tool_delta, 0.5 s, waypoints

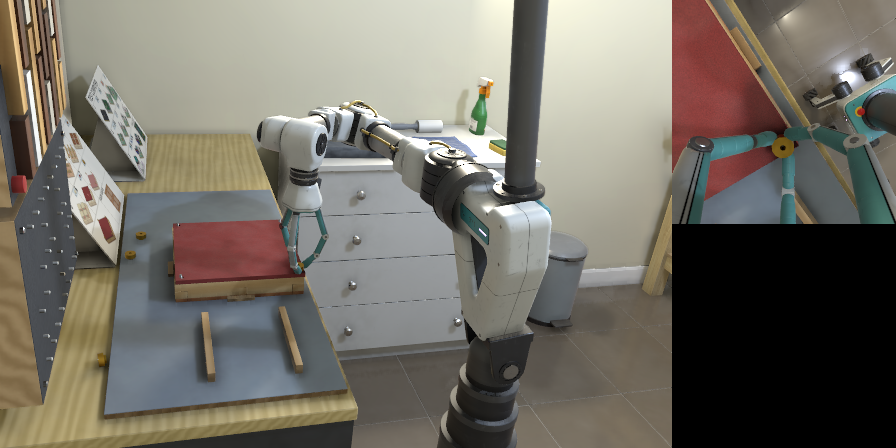R -33 705 1261, 0 100 0, 66 0 -75, 18, tips 0 -16 199, 14 -1 198, -10 12 198. Base. Camera 784, 3 43 90, 100 -7 0

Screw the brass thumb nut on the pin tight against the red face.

R499503499500500501504t500499500i502501500m498502500 B500500500
